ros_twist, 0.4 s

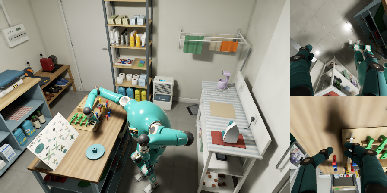R 370 -343 945, -24 -21 -95, 67 -74 0, 28, tips 0 -23 145, 12 23 146, -12 21 146. L 321 421 1130, 0 0 -100, 0 -100 0, 126, tips 0 75 145, 12 -74 147, -12 -74 147. Base. Camera 732 1025 2201, -47 -66 -58, -81 59 -2

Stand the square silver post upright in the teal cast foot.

right_twist: {linear: {x: -0.088, y: -0.197, z: -0.076}, angular: {x: -0.19, y: 0.22, z: 0.01}}
right_gripper: {position: 0.030}
right_thumb: {thumb_x: 0.000, thumb_y: -0.006, thumb_z: 0.003}
right_index: {index_x: 0.000, index_y: 0.000, index_z: 0.000}
right_middle: {middle_x: 0.000, middle_y: 0.005, middle_z: 0.000}
left_twist: {linear: {x: 0.000, y: 0.000, z: 0.000}, angular: {x: 0.00, y: 0.00, z: 0.00}}
left_gripper: {position: 0.126}
left_thumb: {thumb_x: 0.000, thumb_y: 0.000, thumb_z: 0.000}
left_index: {index_x: 0.000, index_y: 0.000, index_z: 0.000}
left_middle: {middle_x: 0.000, middle_y: 0.000, middle_z: 0.000}
cmd_vel: {linear: {x: 0.000, y: 0.000}, angular: {z: 0.000}}
